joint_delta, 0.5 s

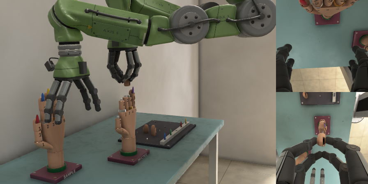R joints -52 23 61 25 126 140 -7, 416 226 1072, 0 -1 -100, -100 -9 0, 13, tips 18 -15 146, 18 13 146, -18 5 146, -18 -6 146. L joints 36 -18 92 30 133 130 -173, 423 449 1007, 0 0 -100, 0 -100 0, 126, tips 18 74 147, 18 -74 147, -18 -74 147, -18 74 147. Torso joints 812. Base. Camera -144 1014 1185, 53 -83 -16, -84 -54 -3

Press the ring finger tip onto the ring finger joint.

R496494492513509489510487t500515494i500479491m500480489r500520490 L500501499499500500500500 B500500500
